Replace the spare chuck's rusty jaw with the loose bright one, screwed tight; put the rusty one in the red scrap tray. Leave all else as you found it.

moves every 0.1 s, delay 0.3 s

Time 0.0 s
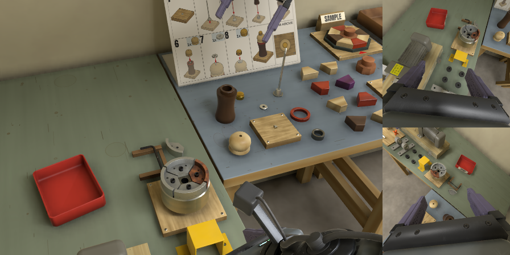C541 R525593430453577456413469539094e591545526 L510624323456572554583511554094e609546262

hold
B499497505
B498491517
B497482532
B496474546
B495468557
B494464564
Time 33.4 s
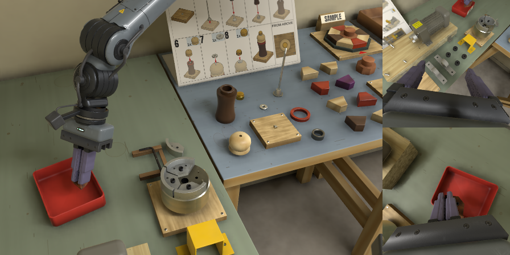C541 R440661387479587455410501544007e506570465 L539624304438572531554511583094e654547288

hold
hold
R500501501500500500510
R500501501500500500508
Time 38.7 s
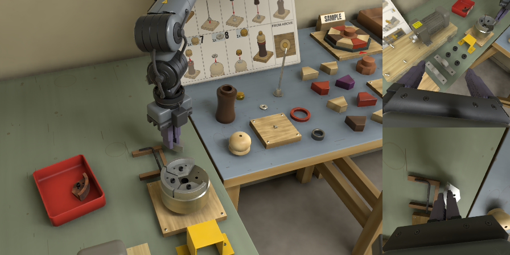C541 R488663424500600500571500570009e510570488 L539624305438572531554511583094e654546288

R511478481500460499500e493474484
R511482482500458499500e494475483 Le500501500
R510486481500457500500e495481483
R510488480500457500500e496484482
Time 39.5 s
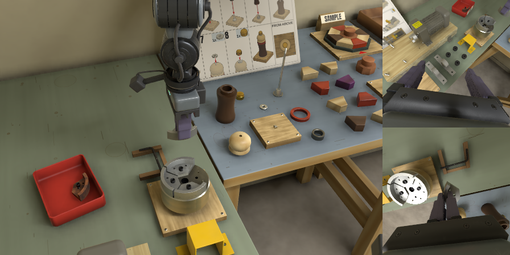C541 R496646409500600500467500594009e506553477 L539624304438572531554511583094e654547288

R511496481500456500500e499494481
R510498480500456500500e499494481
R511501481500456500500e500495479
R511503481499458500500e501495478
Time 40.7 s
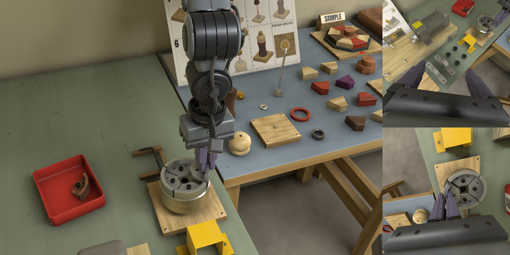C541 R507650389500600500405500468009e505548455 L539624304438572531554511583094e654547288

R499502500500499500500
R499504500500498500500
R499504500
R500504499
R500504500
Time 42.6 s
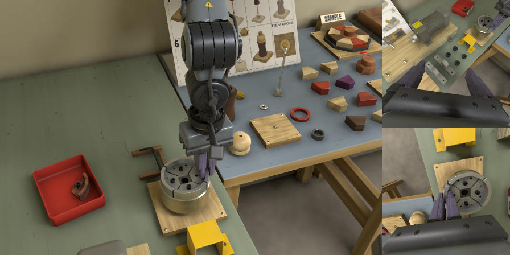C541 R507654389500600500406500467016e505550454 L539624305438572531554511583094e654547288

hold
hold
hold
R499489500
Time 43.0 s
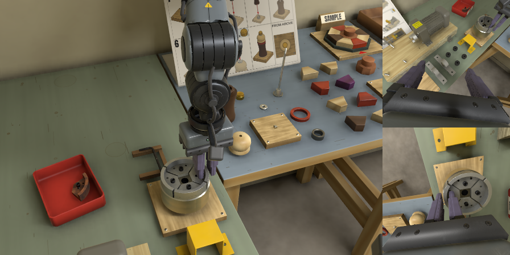C541 R507654389500600500406500467016e505550454 L539624304438572531554511583094e654547288

R496480500500502501503
R484478501499509503500
R473482502497517505507
R462487503496524507500
R454492504494529508504
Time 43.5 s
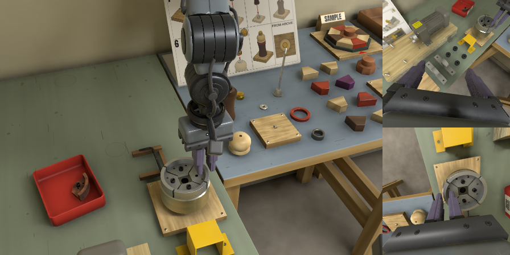C541 R506649389499600500405499468016e505548455 L539624304438572531554511583094e654547288

R452495503492530508500
R452499504492530508500e500502511
R451502504491530508500
R451504503489530507500
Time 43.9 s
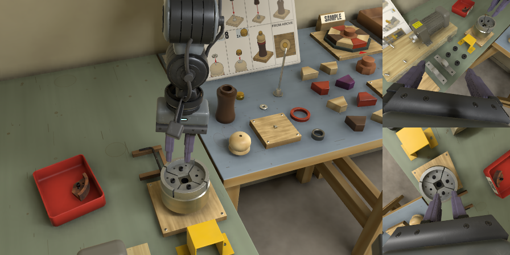C541 R490643390489599495401489502026e505546461 L539624304438572531554511583094e654547288

R452507503488529507500
R452509504487528507503
R453513504486528506500
R454517504486527505500
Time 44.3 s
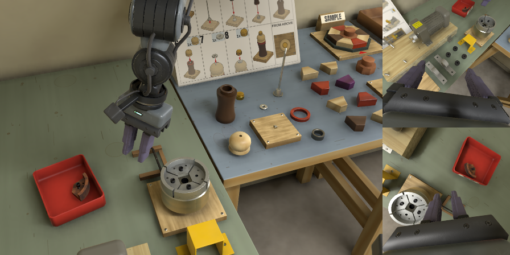C541 R469644392475596490414483549026e505549464 L539624304438572531554511583094e654547288

R459524502486523505500
R465528502487519504500
R477528502492513503500
R489523500496506502500
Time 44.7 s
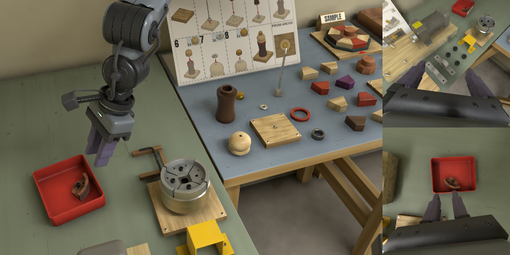C541 R447649394461591485445490583029e504556465 L539624305438572531554511583094e654547288

R497513499498502501500
R500504500
hold
hold
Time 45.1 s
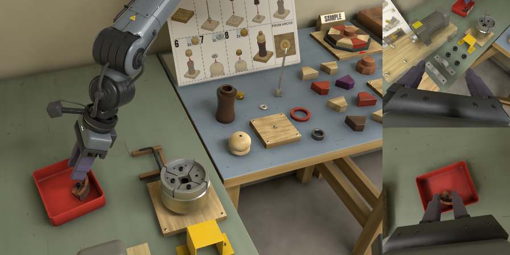C541 R436661394454587482464500593029e505566462 L539624304438572531554511583094e654547288

R497503498500499500487
R494505497500498500500
R494507496500498500500
R496510498
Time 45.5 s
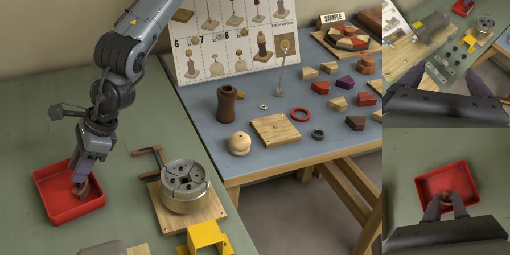C541 R436662394453587482464500593029e505566462 L539624304438572531554511583094e654547288

R498512499500499500500
R500511500
R500509500
R500507500
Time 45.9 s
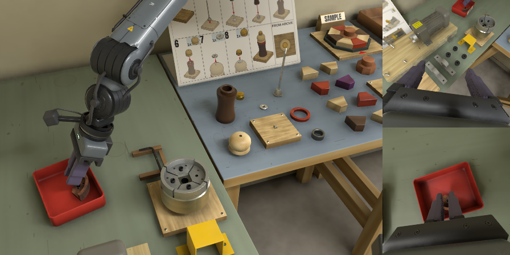C541 R434665393454587481462500593016e506568458 L539624304438572531554511583094e654547288

hold
hold
R500500500500500500484
hold
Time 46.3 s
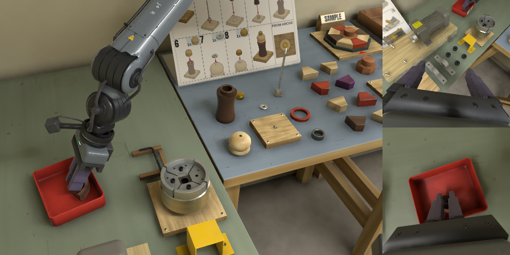C541 R434669393454587481461500592016e506570457 L539624304438572531554511583094e654547288

R500500500
hold
hold
hold
R500488500e498489502
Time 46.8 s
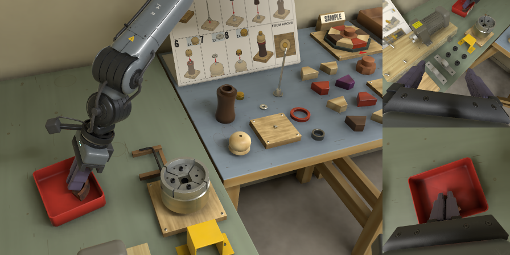C541 R434669393454587481461500592008e506571457 L539624304438572531554511583094e654547288

R502475500e497481509
R508465499500498500500
R519461498500496500500
R533462497501493499500
R546468495501491499500
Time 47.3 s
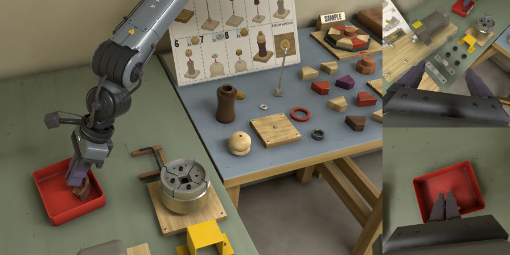C541 R434664393454587480461500592008e505566459 L539624304438572531554511583094e654547288

R554476494501489499500
R558482494500488499500
R559487493500488499500
R560492493500488499500
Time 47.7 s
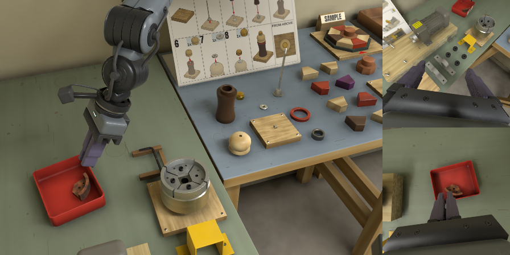C541 R451646391457587476451500587008e505556474 L539624305438572531554511583094e654547288

R561496493500487500500e502496509
R560499493500487500500e501497504
R554505494500489500500e499502500
R545511495500491500500e498505497
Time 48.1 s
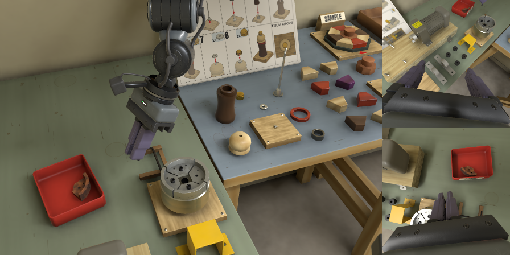C541 R474641388462587469437500578008e506554480 L539624304438572531554511583094e654547288

R529515497499494500500
R513517499499497500500
R504514500
R501508499
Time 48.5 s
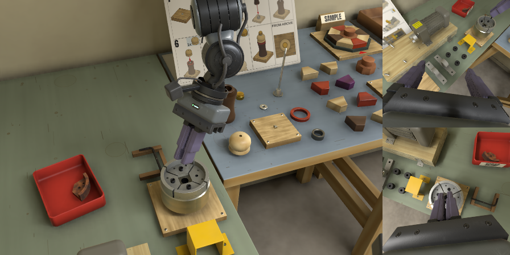C541 R499643386467587462424500565008e506555480 L539624304438572531554511583094e654546288

R500504499
hold
hold
hold
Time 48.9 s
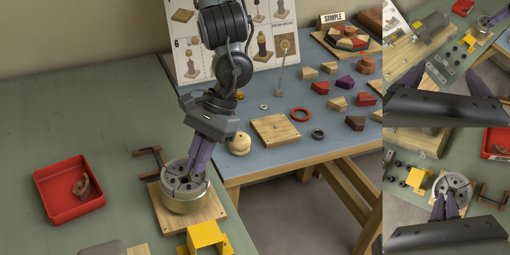C541 R501648385468586461423500564008e506557480 L539624305438572531554511583094e654546288

R499501501
R499502501
R500504500
R500504500
R500504500
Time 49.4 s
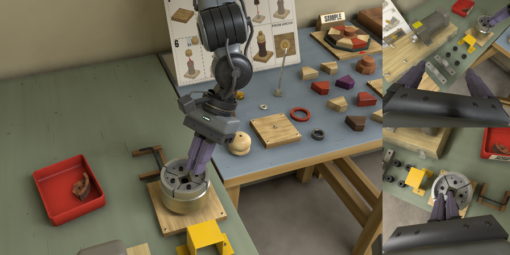C541 R501649386468586461423500564008e506558480 L539624305438572531554511583094e654546288

R500504500
R500504500
R500503500
R500503501501505500500
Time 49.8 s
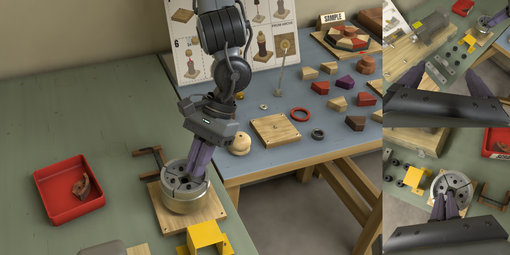C541 R501651386468586461423500564008e506559479 L539624304438572531554511583094e654546288

R499502501501512500500
R499501502500520500500
R499501502500527500500e496501464
R499501503500531499500
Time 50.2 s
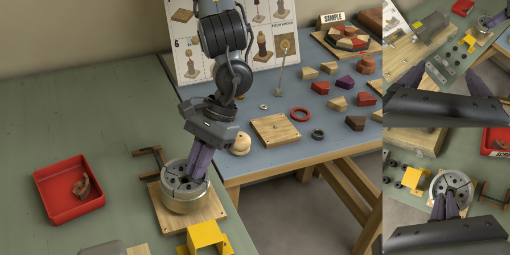C541 R501652386465587465429500571008e506559476 L539624304438572531554511583094e654546288

R499502503500532499500e499501454
R500502503500531500500e503493449
R500502503500529500500e504484451
R500502502500525500500e506482457
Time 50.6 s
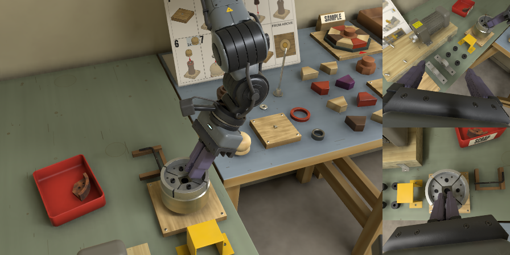C541 R500652387453587483467500594008e505560459 L539624304438572531554511583094e654547288

R500501502500520500500e507483466
R500500501500511500500e505487480
R500498501e502491492
Re501493498
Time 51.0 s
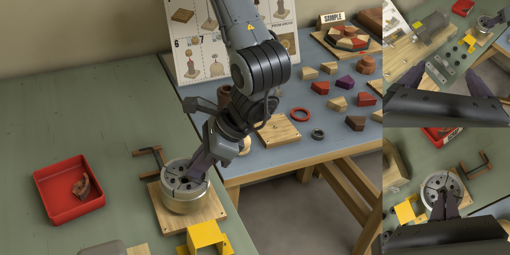C541 R500652388450587502504500600008e507552440 L539624305438572531554511583094e654547288

hold
hold
hold
R500499500
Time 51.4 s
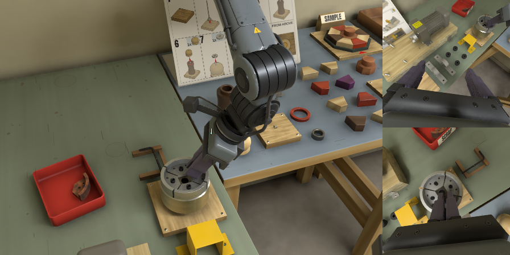C541 R500652388450587504507500600008e508550438 L539624304438572531554511583094e654547288

R500500500500500500510
R500500500500500500506
hold
hold
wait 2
